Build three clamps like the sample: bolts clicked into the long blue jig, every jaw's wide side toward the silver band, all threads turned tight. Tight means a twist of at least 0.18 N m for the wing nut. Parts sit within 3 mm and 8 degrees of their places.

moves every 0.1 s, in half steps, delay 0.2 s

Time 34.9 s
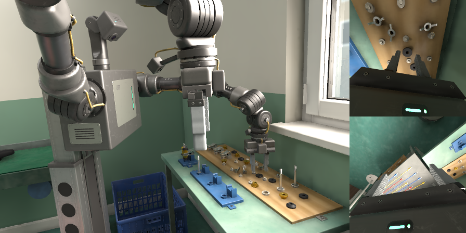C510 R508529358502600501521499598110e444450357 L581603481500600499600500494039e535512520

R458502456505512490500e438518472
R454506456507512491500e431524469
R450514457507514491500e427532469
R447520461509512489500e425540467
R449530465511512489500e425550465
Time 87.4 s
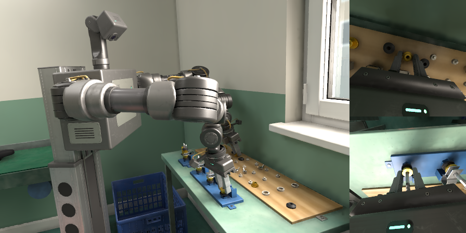C510 R537604447519598509455500590026e510514386 L576608545535593510528499404028e536507585

hold
hold
hold
R498488500e502486498 L500492500
R500470500e500472498 L500476500e500496504
R508456505500492502500e502462504 L488460495e498472500
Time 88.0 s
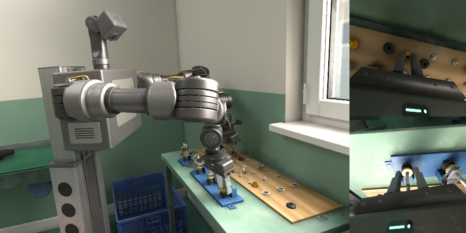C510 R537604447519598509455500590034e510514386 L576608545535593510528500404016e536507586

R523450512498482504500 L467452485
R538458520495474508500 L445450469
R554472527495472508500 L430450453
R565486532495470508494 L421452440
R569496533495470508500 L418458434
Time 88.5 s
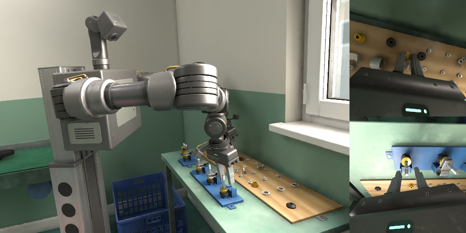C510 R542594450515599509445500583034e512505392 L569598541536593510528499404016e536499584

R567502532493470505500 L416462430e511450405
R567508532493472505500 L416466428e506438388
R563514530494472503500 L417470426e501442382
R560522528494472503500 L417474424e490440371
R550528523494470503500 L415478422e483448364
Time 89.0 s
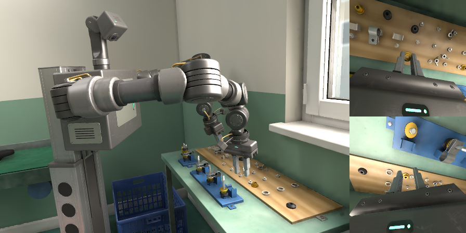C510 R560595458506600507425500566028e517505411 L547588523536593510528499404016e538487562

R539528518491470505500 L415480422
R525526510492470503500 L421488424e470470375
R515524507492470503500 L428496433e459470378
R508518503494476501500 L441502446e461476400
L454504460e472494429
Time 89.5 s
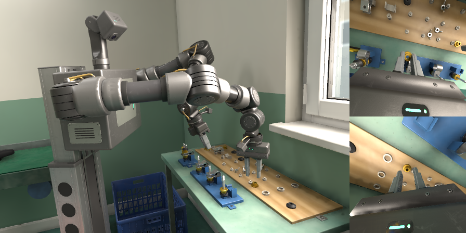C510 R569600462501600502412500547028e519510431 L530584507536593510528499404016e532477530

L470506475
L485504487
hold
hold
R500500500
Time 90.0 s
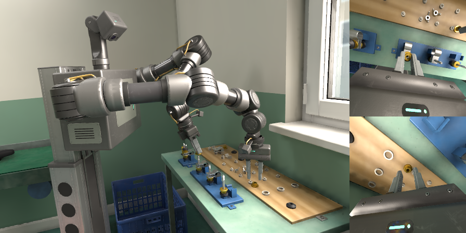C510 R569602462500600500408500540028e518511434 L521585499535593510528500404016e528477520

R500502500
R500508498 L500504500
R500516498 L500510502502498498500
R500520500 L500514502
R500520500 L500516500
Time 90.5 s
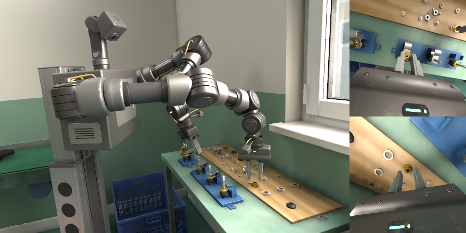C510 R569604462500600500408500540028e518512434 L521586500536593510529500404016e528477519

R500516500 L500528500
R500514500 L500542500
R500512500 L500542500
R500508500 L500534500
R498504500 L500520500
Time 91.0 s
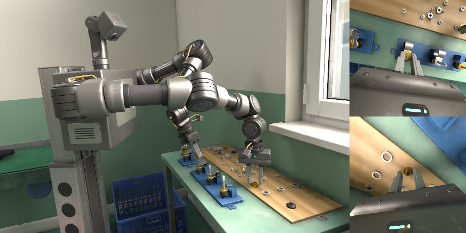C510 R569607462500600500408500540028e518515435 L521592500536593511529500404017e530485516

R498502500
R500502500
hold
R500500500500500500472 L500500500500500500510
L500500500500500500508
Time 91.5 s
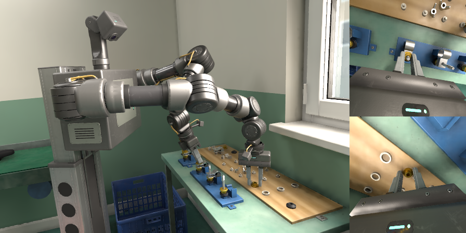C510 R569609462500600500408500540028e518515435 L521596500536593511529500404016e530487516

hold
hold
hold
hold
R500494500 L498484500
R500482500 L498458502
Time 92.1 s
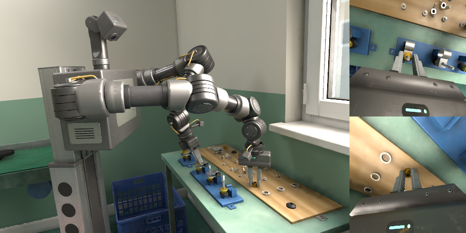C510 R569609462500600500408500540017e518515435 L522596500536593511529500404024e530487516

R496466502500502500500 L508438519498500504500
R492452503500506500500 L525436551497500510500
R477444508500510500500 L543450582497500516509e527450659
R459440512500512502500 L553476601495500516500e525476679
R436442516500514502500e497446447 L554498606495500516500
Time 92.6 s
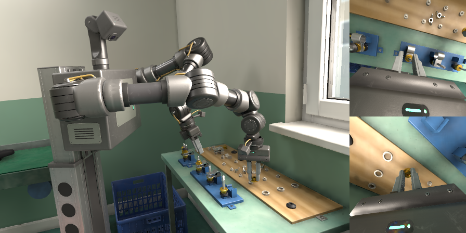C510 R568600462501600500410500543017e519509431 L526584508531595510529500404024e532476534

R422446517500516500500e495450447 L554512606495500516500
R416454518500516500500e494454455 L554518606497500516500e499544683
R414462520500516502500e493456467 L554524606497500514500e488560674
R412470522500516502500e492464475 L554532606497500514500e478564655
R410476522500516502500e494472481 L553538603495500514500e467570638
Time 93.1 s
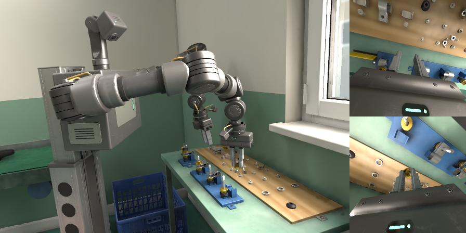C510 R550588467501600500416501554017e517497420 L539586533518598506529500404033e534482578

R416484518500516502500e493472491 L549540597495500516500e465562615
R426494515500516502500e494476497 L544544586497500516500e470556588
R440500515500516502500e498488502 L534544567497502514500e479554556
R455506512502516502500e502502500 L520542544497502514500e487550533
R471508507502512502500 L510532523497500512500e497532514
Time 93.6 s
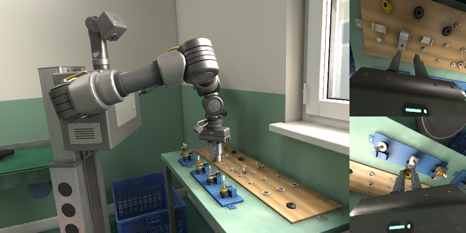C510 R532585471501600499424501565017e516491417 L550596555505600502529500404033e527497603

L505516509e500512504
R496502500
hold
hold
R500504498 L498508498
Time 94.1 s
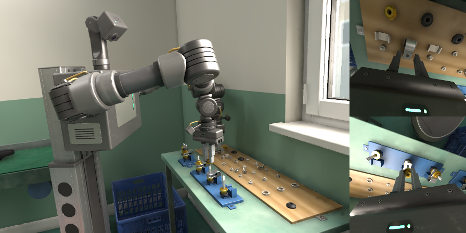C510 R528586472500600500427500569017e516492417 L552600558500600500529500404033e526501605

R500508498498500500500 L498516498
R498512498 L498520498
R498516500 L500518498
R498528500 L498516500
R500540500 L498514500
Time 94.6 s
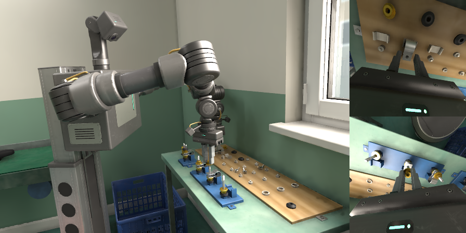C510 R528588472500600499427500569017e516494418 L551603558500600500529500404033e527504604

R500542500 L500510500
R500534498 L500508500
R500520500 L500506500
R500510500
hold
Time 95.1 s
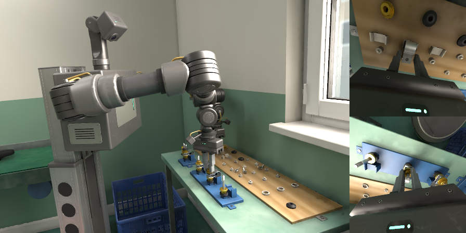C510 R528596472500600499427500569017e518500419 L551606558500600500529500404033e527505604

hold
hold
R500498500500500500510 L500500500500500500466
R500498500500500500508
hold
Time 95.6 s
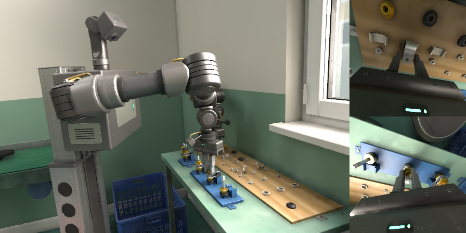C510 R528596472500600499427500569019e518500419 L551606558500600500529500404033e527505604

hold
hold
hold
R498488500 L498490498
R498466500 L498474498
R505444488 L497458486
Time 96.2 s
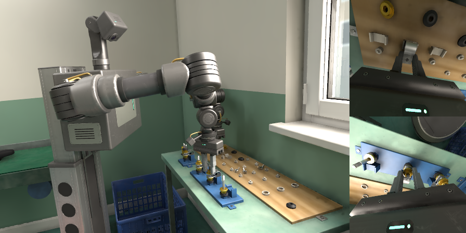C510 R528596472500600499427500569025e518500419 L551606558500600500529500404023e527505604

R515432467 L495448463
R527434442500500500525e483446448 L492448431
R537446423e480454436 L489456403
R542462412e478466432 L486466388
R545472408e478478432 L485472382
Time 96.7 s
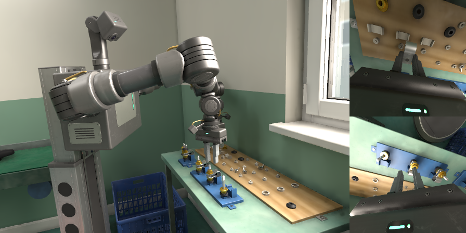C510 R532582463500600499427501569030e514489410 L550595547501600500529500404023e530499597

R545478408e478482436 L485476382
R547480406 L485478382
R545484406 L485482382
R545488404 L485484380e518488391
R545490406 L485486380e512488389
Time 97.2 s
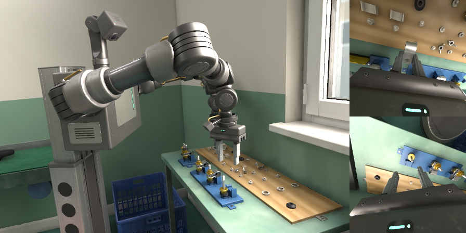C510 R543576441500600500427500569050e509485395 L546589519500600501529500404023e538495573

R547492406 L485486380
R547494406 L487486382
R547498406 L487490382
R547500406 L485490380
R547502406e493504487 L485492380498502500500
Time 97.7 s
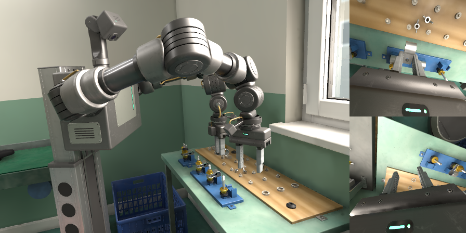C510 R554574418500600500427500569050e506485386 L543586490500600501529501404023e540494546

R545504404e498506496 L485494382
R545506406 L485498382
R542510414 L486500388
R537516425 L488502396
R527520442 L490504415
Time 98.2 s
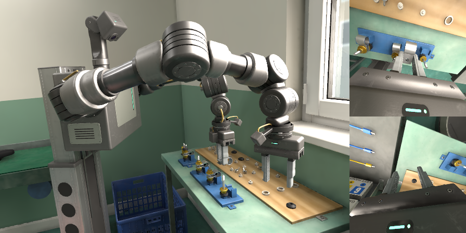C510 R565576395500600500427500569050e506488386 L539585461500600500528500404023e533496518

R520522462 L492506435
R512518481e508530503 L494504459
R505510492e502516498 L498502482
Re500506498
hold
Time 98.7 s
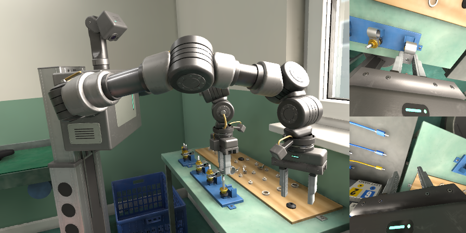C510 R570580386500600500427500569050e509495388 L538586447500600500528500404023e526498504

hold
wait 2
R500500500 L500504500
L500510502502498500500
L498514502
L498518502
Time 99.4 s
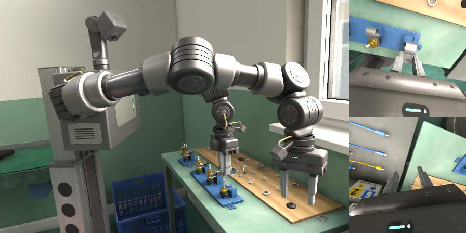C510 R570580386500600499427500569050e509495388 L538587447500600500528500404023e526499504

L500538500e500518496
L500558500
L500560500
L500548500
L500528500
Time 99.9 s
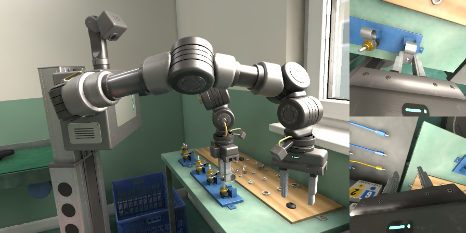C510 R570580386500600499427500569050e509495388 L538596447500600501529501404023e526505502

L500512500498500500510
L500502500500500498508
hold
L500500500500500500500
L502494502
